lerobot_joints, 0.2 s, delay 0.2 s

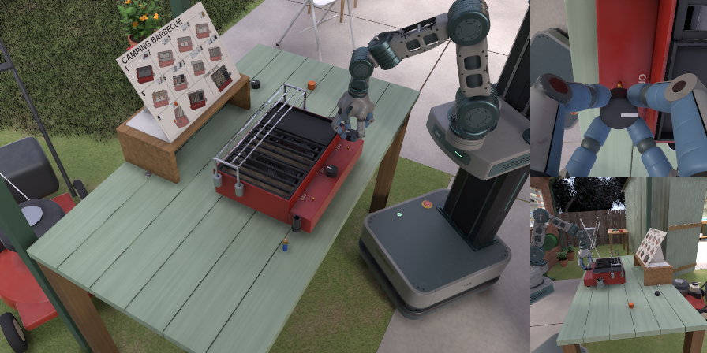R joints -38 75 13 118 1 49 59, 454 -104 161, -1 -1 -100, -13 -99 1, 30, tips 0 -24 156, 25 0 157, 0 25 157, -24 0 157. Torso joints 582. Base. Camera 1158 865 1167, -27 -64 -72, -92 39 -1
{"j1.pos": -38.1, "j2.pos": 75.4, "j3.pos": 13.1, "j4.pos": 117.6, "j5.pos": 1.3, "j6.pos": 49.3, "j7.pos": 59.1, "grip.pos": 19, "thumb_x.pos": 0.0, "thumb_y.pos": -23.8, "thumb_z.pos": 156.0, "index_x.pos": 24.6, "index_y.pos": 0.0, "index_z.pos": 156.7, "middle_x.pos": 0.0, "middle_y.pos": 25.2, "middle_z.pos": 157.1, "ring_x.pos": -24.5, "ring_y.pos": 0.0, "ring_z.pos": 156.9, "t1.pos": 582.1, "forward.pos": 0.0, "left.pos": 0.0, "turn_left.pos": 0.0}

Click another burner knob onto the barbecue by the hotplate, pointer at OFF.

{"j1.pos": -38.1, "j2.pos": 75.4, "j3.pos": 14.0, "j4.pos": 118.1, "j5.pos": 1.1, "j6.pos": 47.9, "j7.pos": 59.7, "grip.pos": 10, "thumb_x.pos": 0.0, "thumb_y.pos": 6.3, "thumb_z.pos": 138.0, "index_x.pos": -20.4, "index_y.pos": 1.0, "index_z.pos": 121.7, "middle_x.pos": 0.0, "middle_y.pos": -21.7, "middle_z.pos": 119.2, "ring_x.pos": 21.5, "ring_y.pos": 1.0, "ring_z.pos": 120.9, "t1.pos": 582.2, "forward.pos": -0.3, "left.pos": 0.0, "turn_left.pos": 0.0}
